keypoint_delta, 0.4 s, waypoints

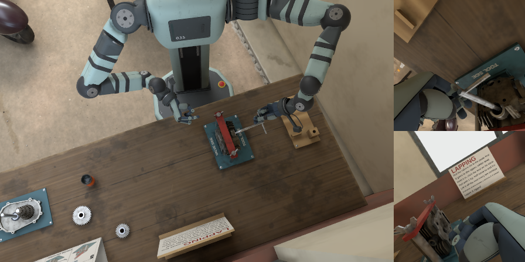R -28 1234 457, 97 17 -16, -16 1 -99, 0, tips 17 37 67, 15 40 104, 5 37 62, -8 34 55. L 195 1202 427, -90 29 -31, -11 -86 -49, 0, tips 12 -49 99, 19 -37 103, 4 -30 98, -9 -36 47. Base. Camera 1335, -2 95 31, 100 2 0

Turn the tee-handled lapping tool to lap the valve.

R501500500t500500500i500499500m500500500r500500500 L505491490507513491492486509t505478484i495516490m499507495r500500500 B500500500
